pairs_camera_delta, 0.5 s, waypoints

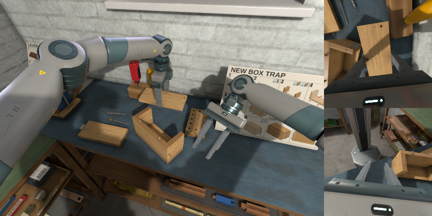R 145 152 580, -50 85 17, -68 -50 53, 50. L 5 -51 791, 4 71 71, 34 -67 66, 93. Base. Camera 636, -4 -71 -70

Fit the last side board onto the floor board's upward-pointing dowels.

R: position x=+0 y=+0 z=+0 | L: position x=+5 y=+20 z=-108 rotation rx=+0.6 ry=+14.6 rz=+14.8 grip=-10 | base forward=+0 left=+0 turn_left=+0.0
